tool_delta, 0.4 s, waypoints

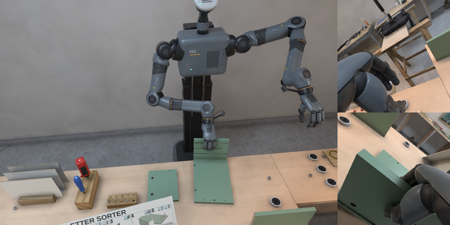R 180 963 875, 0 100 0, -5 0 -100, 9, tips 17 35 123, 25 61 125, 6 61 124, -14 61 121. L 613 755 812, 3 99 -14, -32 14 94, 30, tips 17 -23 124, 26 -70 125, 6 -70 125, -15 -71 121. Base. Camera 1084, -4 63 78, 100 6 0

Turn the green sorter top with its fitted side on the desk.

R504498500500501489491t509545472i498473486m500485493r501493497 L501501499500500500499t500500500i500499500m500500500r500500499 B500500500
